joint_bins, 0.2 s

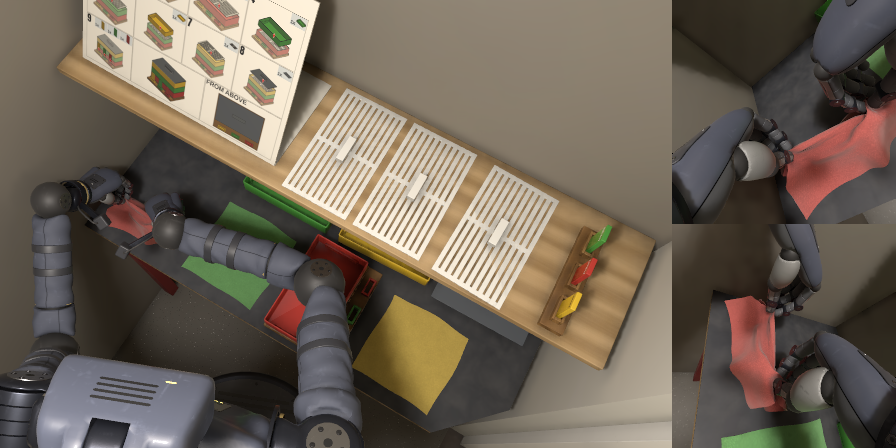R joints 64 -6 -89 74 37 -61 50, 504 208 807, -1 -1 -100, 79 62 -1, 0, tips 18 46 122, 21 60 125, 4 47 125, -12 48 122, -28 50 109. L joints 16 19 10 98 34 -85 -26, 545 328 807, -1 0 -100, -93 37 1, 0, tips 17 -51 123, 21 -65 125, 4 -52 125, -13 -54 122, -27 -56 110. Torso joints 674. Base. Camera 86 -214 2115, 35 3 -94, 15 -99 3

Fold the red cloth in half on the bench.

126 128 128 120 129 135 123 0 128 128 128 128 128 128 128 128 128 128 128 128 128 128 128 131 126 125 119 126 135 126 0 128 128 128 128 128 128 128 128 128 128 128 128 128 128 128 128 128 128 128
